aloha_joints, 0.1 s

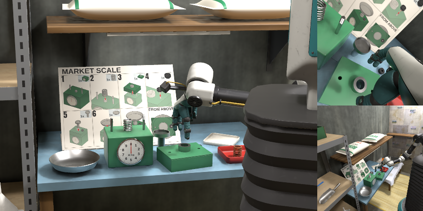R joints -4 25 101 -8 -79 65, 395 -436 110, 0 -1 -100, 52 -86 1, 76, tips 15 1 124, 24 92 126, 6 92 125, -10 40 66, -21 39 59. Torso joints 433. Base. Camera 62 1148 620, 24 -94 -26, -97 -25 1
[-0.077, 0.443, 1.764, -0.137, -1.376, 1.143, 0.80, 0.015, 0.001, 0.124, 0.024, 0.092, 0.126, 0.006, 0.092, 0.125, -0.010, 0.040, 0.066, -0.021, 0.039, 0.059, 0.433, 0.000, 0.000, 0.000]

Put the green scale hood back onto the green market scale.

[-0.107, 0.435, 1.737, -0.144, -1.315, 1.155, 0.80, 0.015, 0.001, 0.124, 0.024, 0.093, 0.126, 0.006, 0.093, 0.125, -0.010, 0.040, 0.066, -0.021, 0.039, 0.059, 0.433, 0.000, 0.000, 0.000]
